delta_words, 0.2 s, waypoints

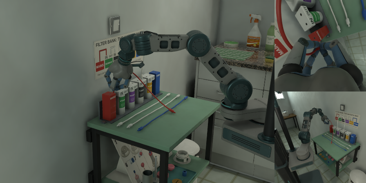R -101 524 1508, -28 87 40, -37 28 -88, 6, tips 0 -16 156, 8 0 155, 0 9 156, -18 0 157. Camera 719, 0 34 94, 100 -1 0

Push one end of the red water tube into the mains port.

R left 6 down 4 away 15 tipaway 3 ccw 1 close 6t500524485i467500472m500465471r539500471
